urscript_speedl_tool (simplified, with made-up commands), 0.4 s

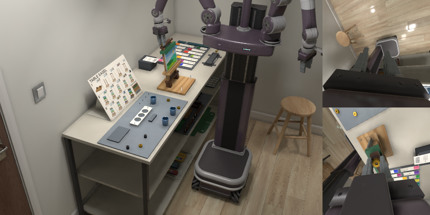R 9 966 2228, 15 99 -7, -79 16 59, 21. L 802 888 1717, 19 96 19, -77 27 -58, 40. Base. Camera 2112, 0 56 83, 100 0 0

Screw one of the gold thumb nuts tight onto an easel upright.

right: speedl(in_tool([0.000, -0.002, 0.001, 0.02, -0.01, 2.02]), a=5)
right: rq_move(221)
left: speedl(in_tool([0.000, 0.000, 0.000, 0.00, 0.00, 0.00]), a=5)
left: rq_move(146)
set_base([0.000, 0.000, 0.000])
